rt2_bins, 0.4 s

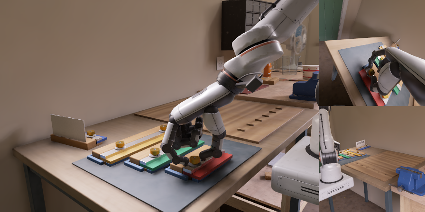R 305 383 34, 0 -1 -100, 87 50 -1, 7, tips 9 46 155, 40 86 156, 9 63 98, -14 58 88, -31 58 79. Camera -38 858 317, 67 -71 -24, -73 -68 -4

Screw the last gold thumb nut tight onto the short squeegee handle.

0 128 128 128 128 128 128 255 134 135 127 123 121 126 128 128 128 128 128 128 128 128 128
